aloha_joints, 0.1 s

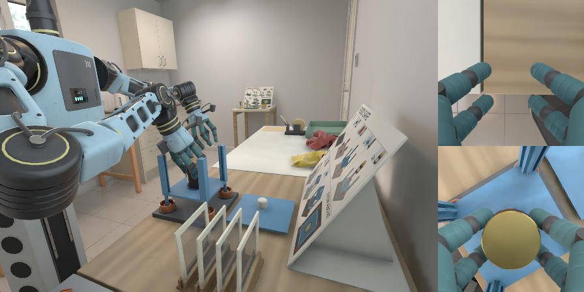R joints 44 40 -63 129 43 -88 132, 409 -63 121, 35 21 -91, 53 -85 0, 32, tips 19 -24 130, 19 25 131, -19 25 131, -19 -25 131. L joints 46 63 -57 126 -121 74 -61, 457 195 130, 35 -18 -92, -47 -88 -1, 36, tips 19 26 131, 19 -26 131, -19 -26 131, -19 26 131. Torso joints 721. Base. Camera 459 -677 349, 4 96 -26, 100 -6 -6
[0.797, 1.106, -0.994, 2.196, -2.117, 1.291, -1.059, 0.32, 0.019, 0.026, 0.131, 0.019, -0.026, 0.131, -0.019, -0.026, 0.131, -0.019, 0.026, 0.131, 0.772, 0.703, -1.106, 2.251, 0.748, -1.531, 2.304, 0.29, 0.019, -0.024, 0.130, 0.019, 0.025, 0.131, -0.019, 0.025, 0.131, -0.019, -0.025, 0.131, 0.721, 0.000, 0.000, 0.000]

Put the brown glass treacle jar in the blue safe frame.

[0.797, 1.106, -0.994, 2.196, -2.117, 1.292, -1.059, 0.32, 0.019, 0.026, 0.131, 0.019, -0.026, 0.131, -0.019, -0.026, 0.131, -0.019, 0.027, 0.131, 0.775, 0.700, -1.105, 2.251, 0.751, -1.536, 2.305, 0.33, 0.019, -0.027, 0.130, 0.019, 0.028, 0.131, -0.019, 0.028, 0.131, -0.019, -0.028, 0.131, 0.721, 0.000, 0.000, 0.000]
